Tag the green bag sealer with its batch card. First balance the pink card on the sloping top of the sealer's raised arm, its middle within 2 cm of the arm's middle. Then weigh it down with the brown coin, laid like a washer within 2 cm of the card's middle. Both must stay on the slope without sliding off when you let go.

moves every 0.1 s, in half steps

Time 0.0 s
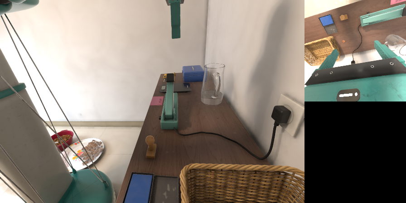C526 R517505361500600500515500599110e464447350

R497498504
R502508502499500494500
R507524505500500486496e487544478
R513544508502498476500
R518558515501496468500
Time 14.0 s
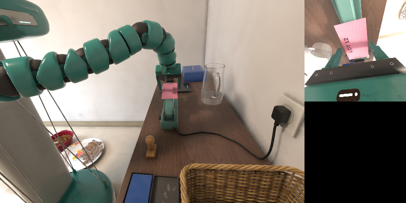C526 R516565417506592540401501514076e463510366

R502494436486482498500
R502504409480474499494
R507512392474468498500
R508514386472464496494
R508514384470464495500
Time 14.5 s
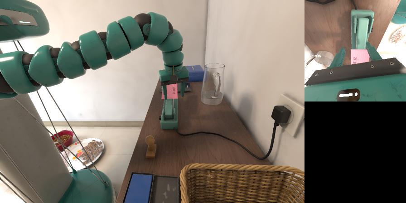C526 R518568391501598522401504487064e465505358

R508516382470466495493
R508516384474468496500e503478466
R508514384481470495494e499486453
R508510386487474492500
R508512386491476491494
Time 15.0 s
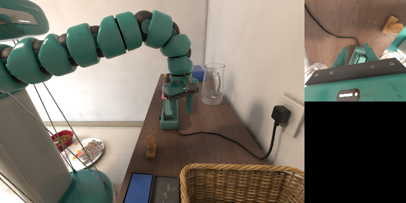C526 R520572363503600506408504462051e465502347

R509510388494478489500
R509512390496478489497
R511514394494476489500
R516520399490476488500
R530534412480474487500
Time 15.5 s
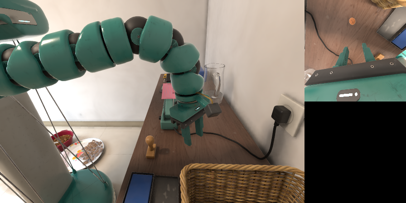C526 R525577331513599500420510440042e462505329

R546548428472470485500
R552556450466470485500e521540523
R550560465466472485500e517554531
R535556481476480488500
R522546491485490492500
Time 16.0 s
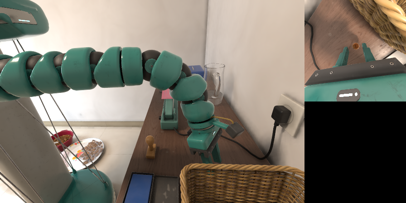C526 R536593319524595481437500422042e466515333

R509532497
R504520503
R499508504
hold
R498498502
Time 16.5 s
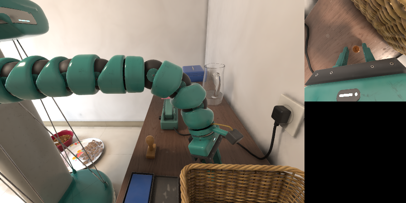C526 R537597319526594479437500422042e467519334

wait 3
R497498504
hold
R497496504
R497496504
hold
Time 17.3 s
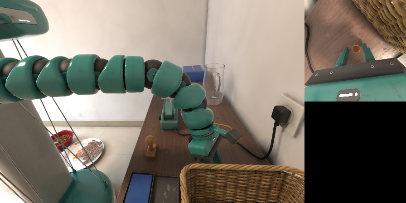C526 R537597319526594479437500422042e467519334

hold
R498500502
R498504502
R496508499
R496510499
R498510500
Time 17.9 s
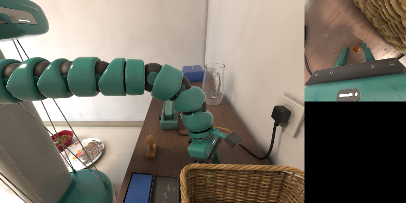C526 R537599319526594479437500422042e467521334

R498508502
R498498502
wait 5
R498498502500500500478
hold
hold
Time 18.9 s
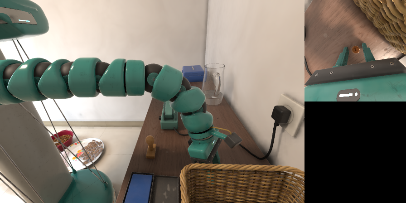C526 R537599319526594479437500422042e467521334

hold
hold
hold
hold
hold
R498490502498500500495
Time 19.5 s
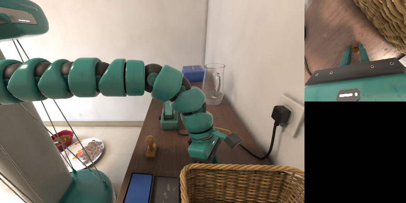C526 R537599319526594479437500422023e467521334

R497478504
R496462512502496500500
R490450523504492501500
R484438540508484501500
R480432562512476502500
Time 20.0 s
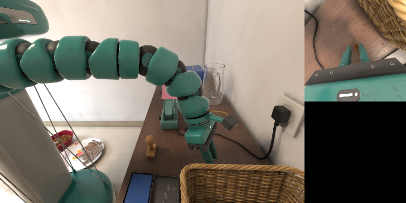C526 R535588324528595484444502417020e465509333

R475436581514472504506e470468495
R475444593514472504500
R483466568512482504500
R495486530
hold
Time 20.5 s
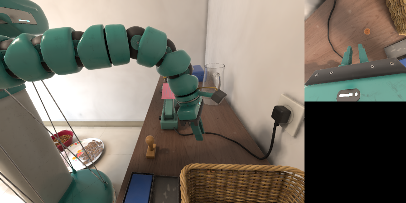C526 R531578339527596495457507410020e459504334

hold
hold
R496508489496500501513
R496520473490502502520e503530496
R499534453488506502500e507556493
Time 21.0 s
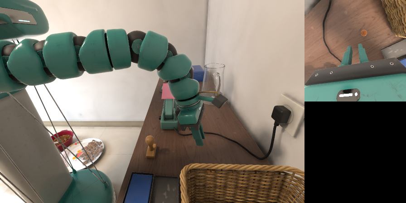C526 R530582335525596491456503410020e460507334

R504544434488510502522
R509544429491512503500e523540485
R516532440496514501500
R521520469500512500500
R519512497500508498500
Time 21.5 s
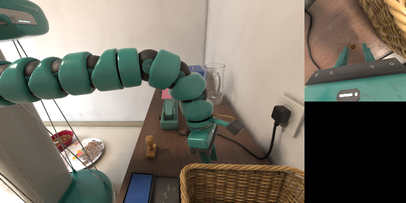C526 R535591321522596485447499415042e465517331

R512518512500504498500
R506522513500502498500
R502522510
R499514504
hold
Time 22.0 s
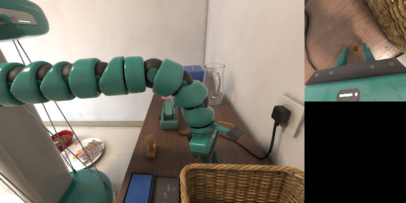C526 R536597323523596485446500416042e467521334

R498500502
hold
hold
hold
R498502502
R498506500
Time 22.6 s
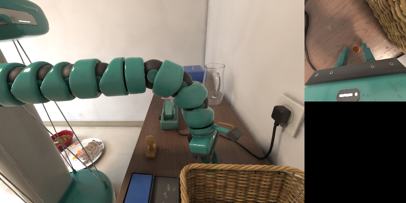C526 R536597323523596485446500416042e467521334

R498508500
R498508500
R498510502
R497510504
R497510504
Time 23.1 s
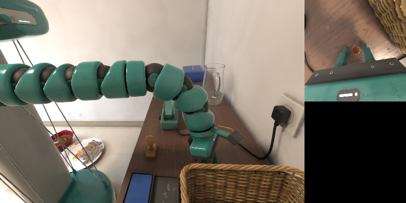C526 R536599322523596485446500416041e467523335

R496498501
hold
R498498502
hold
R497498504
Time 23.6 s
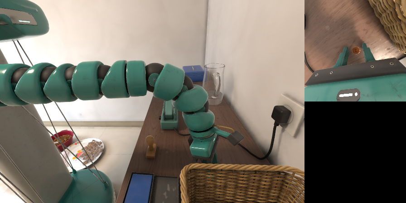C526 R536599322523596485446500416042e467523335

hold
R496498501500500500478
hold
hold
hold
hold
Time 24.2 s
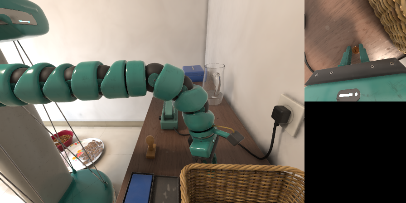C526 R536599322523596485446500416023e467523335

R497498504
hold
R497498504500500500495
hold
hold
R498490502
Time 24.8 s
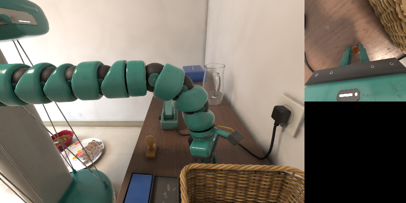C526 R536599323523596485446500416023e467523335

R496480501
R489470506500498500500
R481466515504494503500
R468474534507488505500
R459484554511484506500e471494489
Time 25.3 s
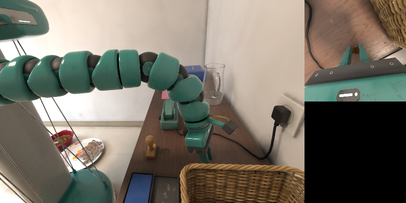C526 R532593327522597489451501413023e464517332

R466482578512484504500
R481472594510486502500
R493466606506488501500
R501460608504490501500
R503458610504492501500
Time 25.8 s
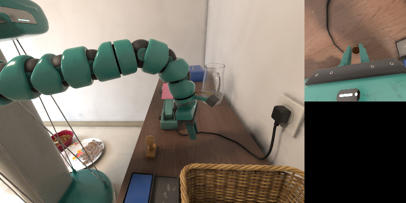C526 R529585352522598497461506408023e461514341

R503458608504492501500
R502458606504492499500
R502458606504492499500
R504458606504492499500
R504456606504492499500
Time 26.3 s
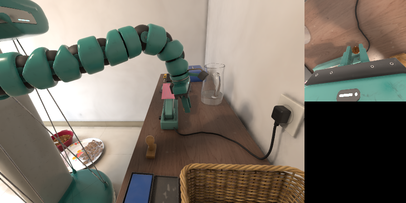C526 R530574380522598503468510406023e463509357

R500456605505492497500
R492456602507492495500
R475458597509488493500
R459462591511486492500
R451468581516486490500
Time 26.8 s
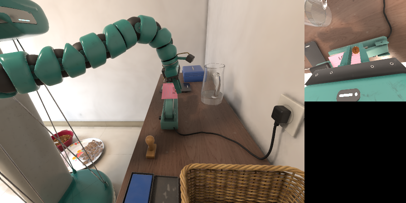C526 R524563405527595512478519404023e460506370

R450474573516486488500e454538507
R459494556513490492500
R476510539509494495500
R489520520e491526509
R494518511e496526512
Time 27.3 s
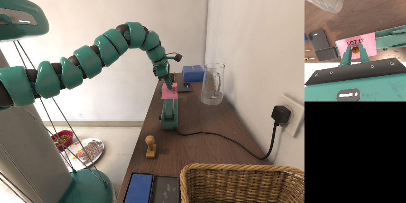C526 R517564416531593522485527405023e452514372

R499510504e499514506
hold
hold
hold
R500502502
R500506502e497516508
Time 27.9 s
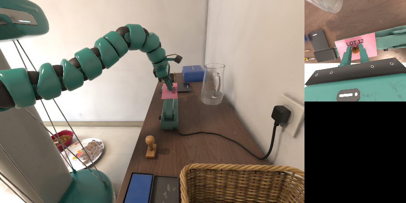C526 R517565416531592522485528405023e451515373

R499510504e498522512
R499516506e500522512
R499518506496500501500e502510512
R499514506492500501500e508500515
R499512506490500500500
